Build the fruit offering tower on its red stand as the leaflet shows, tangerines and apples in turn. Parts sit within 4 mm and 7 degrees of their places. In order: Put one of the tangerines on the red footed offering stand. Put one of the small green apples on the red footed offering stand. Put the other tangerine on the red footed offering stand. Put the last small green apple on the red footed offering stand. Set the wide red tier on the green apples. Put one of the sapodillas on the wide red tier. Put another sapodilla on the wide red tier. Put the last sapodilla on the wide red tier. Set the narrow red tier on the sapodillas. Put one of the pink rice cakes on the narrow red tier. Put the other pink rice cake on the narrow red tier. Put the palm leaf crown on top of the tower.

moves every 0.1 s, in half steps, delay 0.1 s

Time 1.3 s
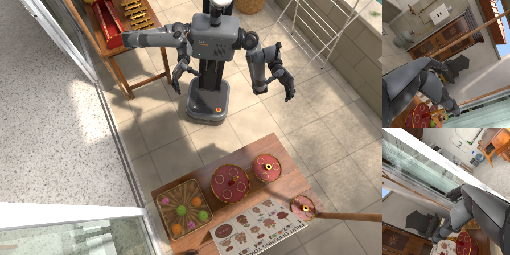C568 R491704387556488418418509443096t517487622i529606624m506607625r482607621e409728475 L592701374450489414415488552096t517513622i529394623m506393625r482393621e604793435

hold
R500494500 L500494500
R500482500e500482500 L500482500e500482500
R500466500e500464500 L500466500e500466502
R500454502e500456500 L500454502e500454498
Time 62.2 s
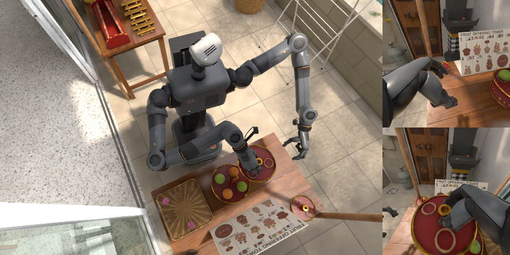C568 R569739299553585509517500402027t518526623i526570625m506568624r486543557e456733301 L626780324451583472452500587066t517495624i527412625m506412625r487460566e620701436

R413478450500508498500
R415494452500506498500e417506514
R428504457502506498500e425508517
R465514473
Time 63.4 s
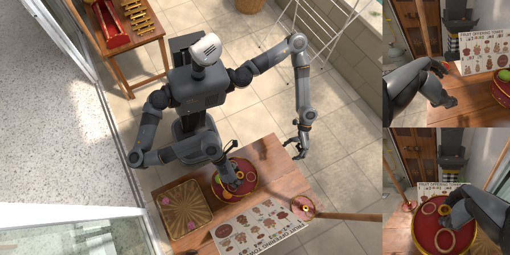C568 R548738285555583506510500400026t517526623i526570625m506568624r486543557e435736304 L626780324451583472451500587066t517495624i527412625m506412625r487460566e620700436

R500516500498502500500
R500532500498502498500
R500546500498500498500
R500556500
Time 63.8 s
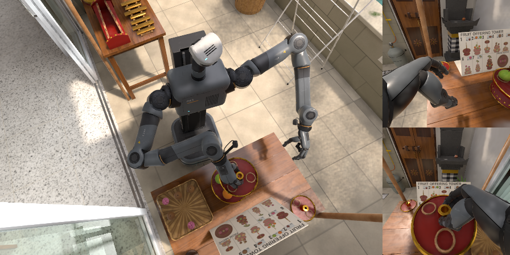C568 R548741285556583504509499400026t517526623i526570625m506568624r486543557e435738304 L626780324451583472451500587066t517495624i527412625m506412625r487460566e620700436

R498560500
R500558500e487522509
R500546500
R498528500
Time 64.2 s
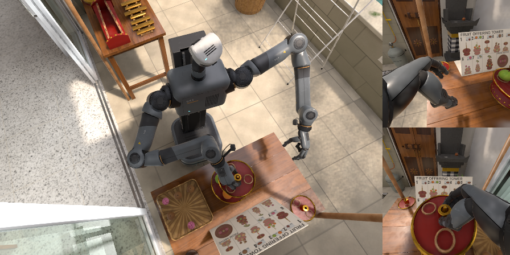C568 R548756285556583504509499400026t517526623i526570625m506568624r486543557e432745307 L626780324451583473452500587066t517495624i527412625m506412625r487460566e620701436

R498516500
R500508500
R500502500
hold
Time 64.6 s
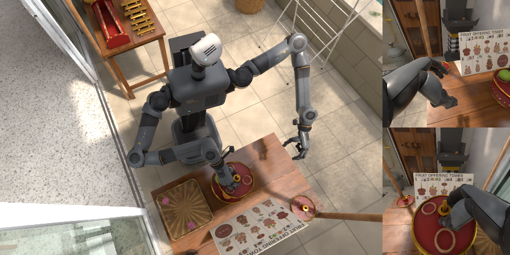C568 R548759285556583504509498400026t517526623i526570625m506568624r486543557e431746308 L626780324451583473452500587066t517495624i527412625m506412625r487460566e620701436

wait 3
R498500502
R498502502
R498504502
R498506500
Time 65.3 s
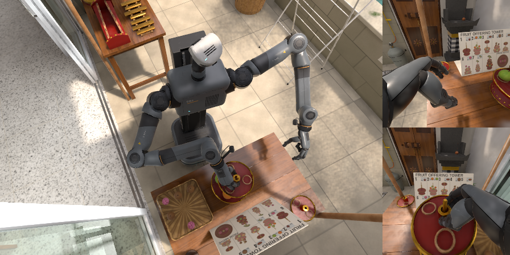C568 R548759285556583504509499400026t517526623i526570625m506568624r486543557e431746308 L626780324451583472451500587066t517495624i527412625m506412625r487460566e620701436

R498508500
R500508500
R500506500
hold
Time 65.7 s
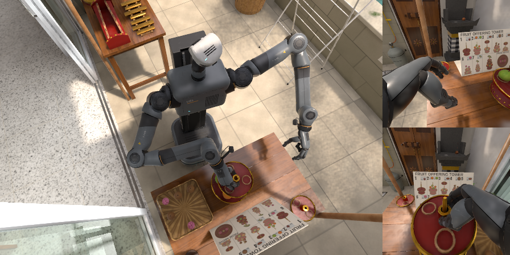C568 R548761285556583504509498400026t517526623i526570625m506568624r486543557e431747308 L626780324451583472452500587066t517495624i527412625m506412625r487460566e620701436

hold
hold
R500520502
R500544500
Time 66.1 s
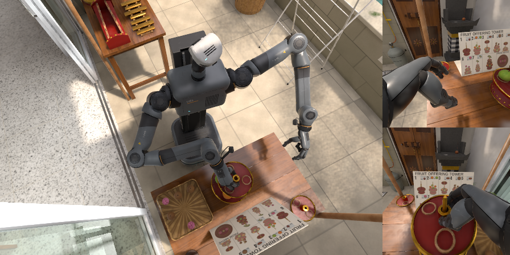C568 R548762285556583504509498400026t517526623i526570625m506568624r486543557e431747308 L626780324451583472451500587066t517495624i527412625m506412625r487460566e620701436

R498556500t502523493i499486496m500490496
R498558500
R500550500e493518511
R500540500
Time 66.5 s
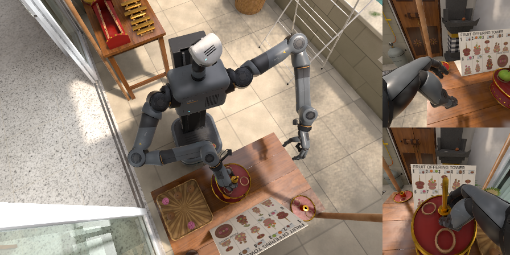C568 R548774285555583504509499400026t517526623i526569625m506568624r486543557e429753311 L626780324451583473451500587066t517495624i527412625m506412625r487460566e620701436

R498532500
R498526502t502518495i499490497m500492497
R500514500t501506499i500496499m500497499
R500504500t500499500i500501500m500501500
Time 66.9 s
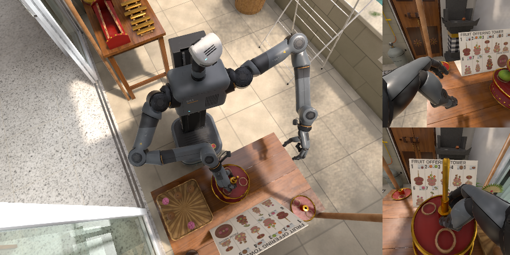C568 R547781285555583504509498400027t517526623i526570624m506568624r486543557e429756313 L626780324451583472451500587066t517495624i527412625m506412625r487460566e620701436

Rt500499500i500501500m500501500
Rt500499500i500502500m500502500
Rt500498500i500502500m500502500
Rt500493500i500505500m500506500r500499501
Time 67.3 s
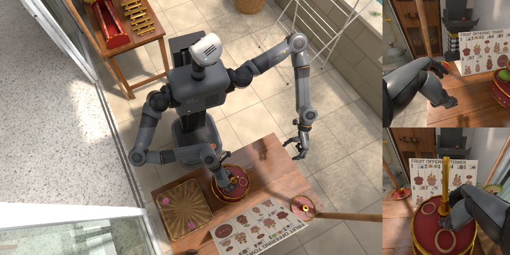C568 R547781285556583504509498400031t517523623i526572625m506571624r486543557e429756313 L626780324451583472451500587066t517495624i527412625m506412625r487460566e620701436

Rt500492500i501506500m500507500r500499505
Rt500494500i500504500m500505500r500497507
Rr500498507
R498496500r500499505 L496500498500502500500t500497500i500503500m500503500
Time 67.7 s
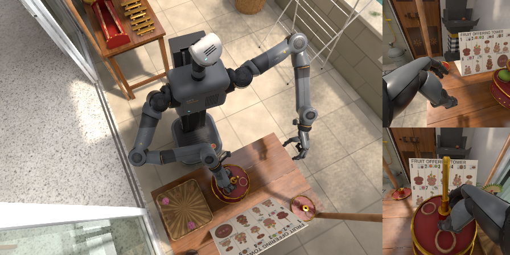C568 R547781285555583504509498400045t516516623i526578625m506577624r487541562e429756313 L626780324451583472452500587066t517495624i527412625m506412625r487460566e620701436

R486476499 L475498494500506500500i500501500m500501500
R469458495 L449496491500512500500t500493500i500503500m500503499r500500499
R446462483500508500500r500500501e455472508 L422496487502518500500t500496500i500503500m500503500r500500501
R425474471502516500500e439470518 L404494483500524500500t500496500r500499500
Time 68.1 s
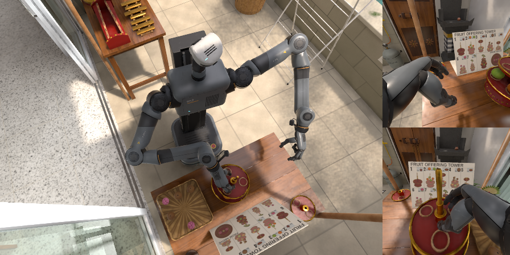C568 R543775284556583503508498400045t516516623i526578625m506577624r487540566e426754313 L618779323449583476457500590059t517490624i527415625m506415624r487460566e621700435

R412488460502520498500e433476530 L396494480500526500500t499500500r500500501
R408500456500524498500e433478536 L398492479500526500500
R405506455500526500500e437474538 L398494481500524500500t500501500
R412508456500524500500e445474537 L404494481500522500500
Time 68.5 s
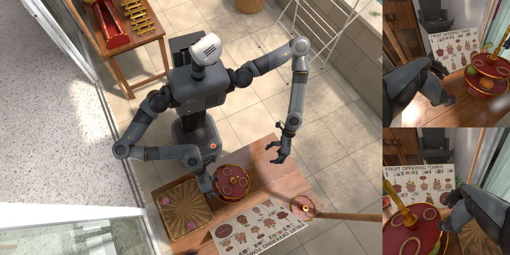C568 R523773275556582494491499400045t516516623i526578625m506577624r487540567e411748319 L595778319446583486476501597056t517489624i527417625m506417625r487460567e623701431

R439506470500518500500 L432494486500516500500
R466504481500510502500 L463498493500510500500
R479502488500506502500 L478498496500508500500
R481500490500506500500 L480498496500506500500
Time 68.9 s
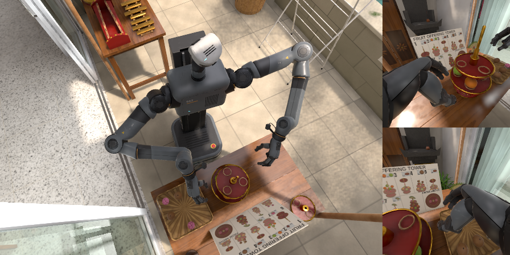C568 R511774268555583488480499402045t516516623i526578625m506577624r487540567e403744325 L582777317445583492486501599056t517490624i527417625m506417625r487460567e626703425

R479502490500506500500 L478498496500506500500
R477502490500506500500 L475498494502506500500
R477502490500506500500 L475498494500504500500
R479502490500506500500 L477498494500504500500
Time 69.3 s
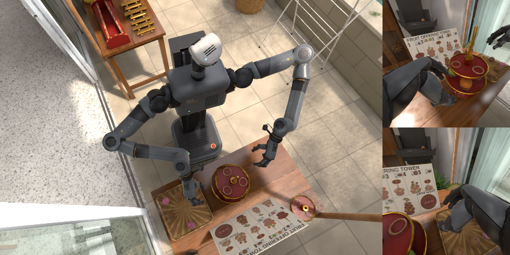C568 R506775266555582485476499403045t516516623i526578625m506577624r487540567e400743327 L577777316445583495491500600056t517490624i527417625m506417625r487460567e627704422

R479502490500506500500 L476498496500506502500e502500482
R477502488500506500500 L473498494500506500500e502490478
R475502486500508500500 L469496493500506500500e502486474
R475502486500508500500 L467498495500508500500e499486472
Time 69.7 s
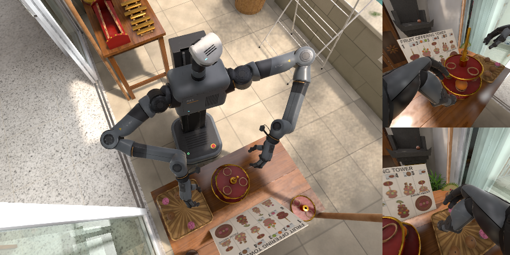C568 R501775264554582483471499404045t516516623i526578625m506577624r487540567e398741329 L572776315444583497495500600056t517490624i527417625m506417625r487460567e628704419

R475502486500506500500 L471500495500506500500e500488476
R475502488500506500500 L474500496500506500500e500490476
R475500488500508500500 L474498496500506498500
R471502487500508500500 L469498495500506498500
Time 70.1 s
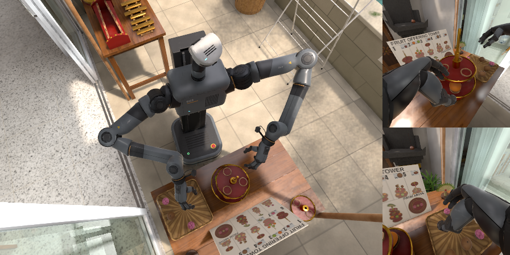C568 R495775261553582480466499406045t516516623i526578625m506577624r487540567e396739332 L566776314445583500500500600056t517490624i527417625m506417625r487460567e628702413

R447506473500514500500 L443498489500510500500
R422508459500522498500e480470524 L412498482500514500500
R412508456500524498500e478462526 L395498478500512498500
R416508458500524500500 L393500478500508498500
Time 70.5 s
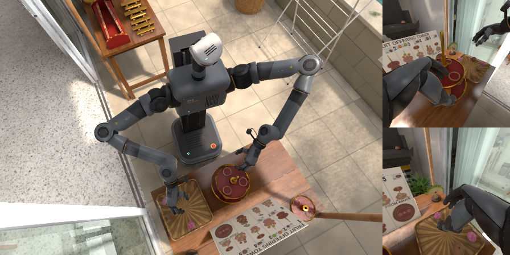C568 R482777254551582473454500411045t516516623i526578625m506577624r487540567e392734336 L551776312445584505508500600056t517490624i527417625m506417625r487460567e627697401

R439504470500518500500 L395502478500498498500
R462504481500510500500 L399504475500488498500
R479502490500506500500 L403512475498476498500e424460393
R489500495 L407520475498468496500e424486397
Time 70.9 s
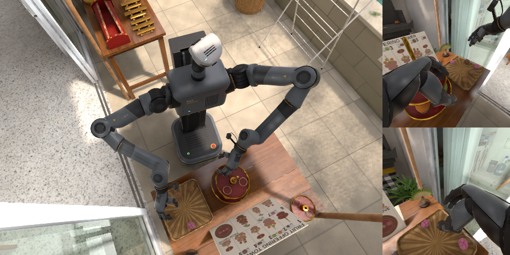C568 R469778247548582468444500417045t516516623i526578625m506577624r487540567e389729340 L526777306447585501502500600056t517490624i527417625m506417625r487460567e610683371

R496500498 L420530477500464496500e427508402
L430536480500464496500e431528410
L438542480500462498500e438550415
L446548479500462498500e445570423
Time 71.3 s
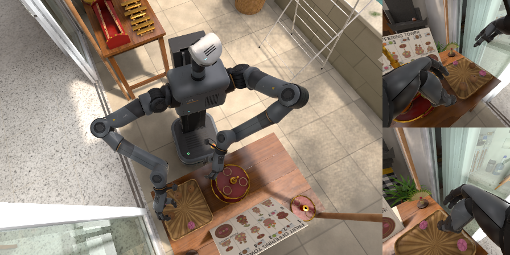C568 R468778247547582468444500417045t516516623i526578625m506577624r487540567e389729340 L511784302451586490479500598056t517490624i527417625m506417625r487460567e598685355

L452552476500462498500e451588430
L457556474498462500500e456602440
L463562471498464500500e455612450
L469566469500464500500e460620464
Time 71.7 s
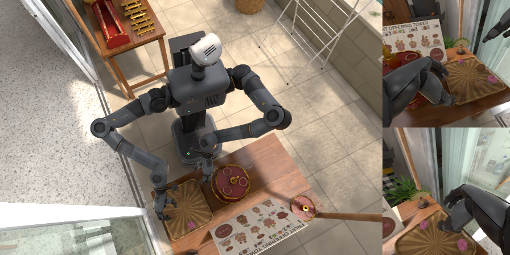C568 R469778247547582468444500417045t516516623i526578625m506577624r487540567e389729340 L501796296456587476453500588056t517490624i527417625m506417625r487460567e586702340

L473564468500464500500e460622476
L479562470500468500500e465612489
L486546475500476500500e474584498
L493528485500484500500e480556502
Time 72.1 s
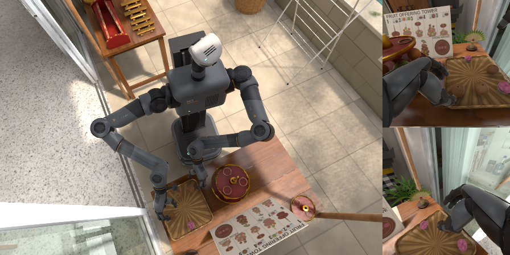C568 R469778247547582468444500417045t516516623i526578625m506577624r487540567e389729340 L495809289464587467433500574056t517490624i527417625m506417625r487460567e577728334

L497514492498490500500e494536505
L500508496e498526504
L500504498500498500500e505522506
L500502498e505520506
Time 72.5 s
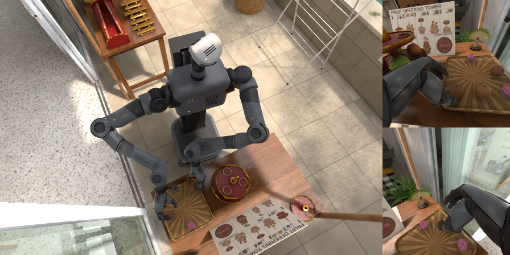C568 R469778247547582468444500417045t516516623i526578625m506577624r487540567e389729340 L494812287466587464428500569056t517490624i527417625m506417625r487460567e575737335

hold
hold
L493518491e492526505
L486538479e485552511
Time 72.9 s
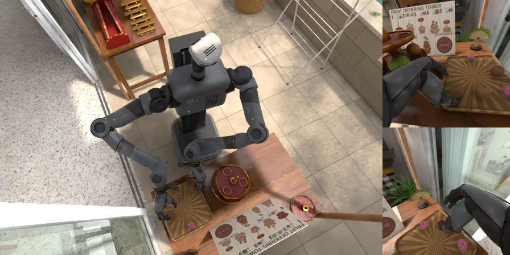C568 R469778247547582468444500417045t516516623i526578625m506577624r487540567e389729340 L494812286466587464428500569056t517490624i527417625m506417625r487460567e575740335

L486546479e481558514
L488544483t500497500i500503500m500503500e483554516
L491538489t500492500i499508500m500509500e488550519
L493532495t500499500i500501500m500502500e490544519
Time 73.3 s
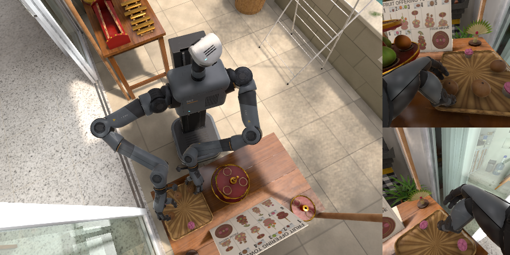C568 R469778247547582468444500417045t516516623i526578625m506577624r487540567e389729340 L491822282466587465428500569053t517488624i527418625m506418625r487460567e572751338

L496518498t500495500i500502500m500502499r500500499e495526513
R500500500 L500506498t500499500i500502500m500503500r500499500
Lt500496500i500505500m500505500r500499500
Lt500496500i500505500m500505500r500500501
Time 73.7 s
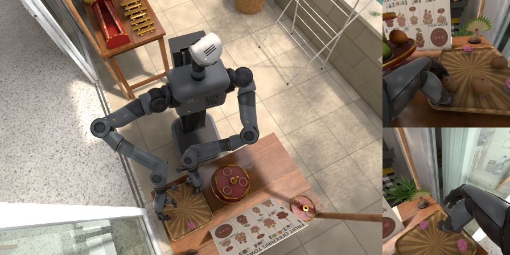C568 R469778247547582468444500417045t516516623i526578625m506577624r487540567e389729340 L490826281466587464428500569044t517484624i526422625m506424625r487460566e570757341

Lt499500500i500502500m500504500
Lt500496500m500501500r500500499
L500494500t500491499i500503499m500503499r500500497
L502474498t501487498i500505499m500504498e511508505
L507448493t501489498r500500497e521504506
